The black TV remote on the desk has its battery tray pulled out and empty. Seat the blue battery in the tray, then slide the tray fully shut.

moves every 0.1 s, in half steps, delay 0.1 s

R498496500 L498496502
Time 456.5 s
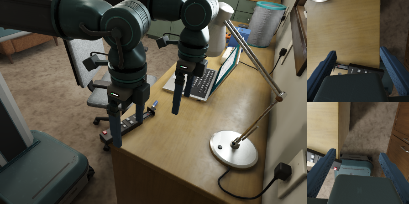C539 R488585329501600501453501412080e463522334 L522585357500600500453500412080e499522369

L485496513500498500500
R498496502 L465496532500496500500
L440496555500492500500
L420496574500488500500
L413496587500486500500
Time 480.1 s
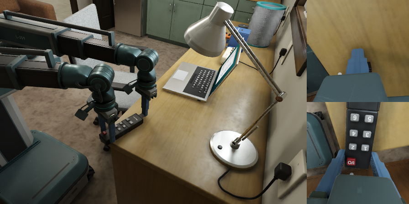C539 R464635366500600501570501429045e439572366 L496635397500600501570500429000e472572405

L510498510500500500500
L512498513500500500540
L512498513500500500540
L510498512500500500540
L507496507500500500540
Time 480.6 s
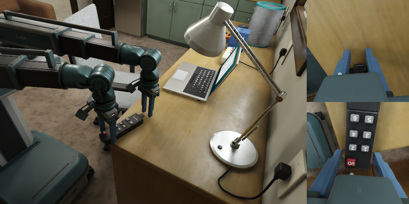C539 R464635366499600501570501429071e439572366 L499635399500600501570501429041e475572407

L500496502500500500539
L498496500
hold
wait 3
R498496500
R498488500e500490498 L498488502e500490502
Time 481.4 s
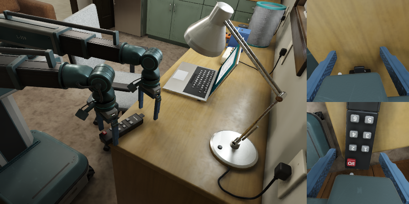C539 R464635366499600501570501429080e439572366 L500635400500600501570501429080e475572407

R498472500e500476498 L498472502e500476502
R498456500e500462498 L498456500e502462500
R498444500e500454500 L498444500e502454500
R498436500e500454498 L498436500e502454500
R498438500e500454500 L498438500e502454500
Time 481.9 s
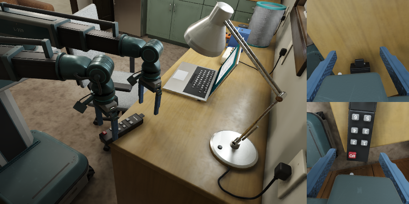C539 R464624366499600501570501429080e439562366 L500624400500600501570501429080e475562407

R498440500e500454500 L500438500e502454500
R498438500e500454500 L500438500e502454500
R498444500e500454500 L498442500e500454500
R498454500e500458500 L498454500e500458500
L498474500
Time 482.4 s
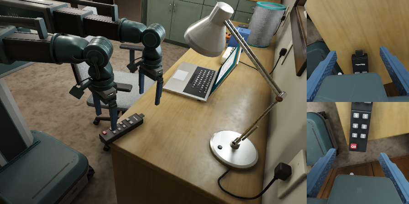C539 R464613366499600501570501429080e439550366 L500613400500600501570501429080e475550407

hold
hold
hold
R498496502
hold
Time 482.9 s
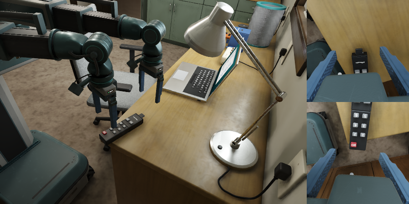C539 R464613366499600501570501429080e439550366 L500613400500600501570501429080e475550407

hold
hold
hold
hold
hold
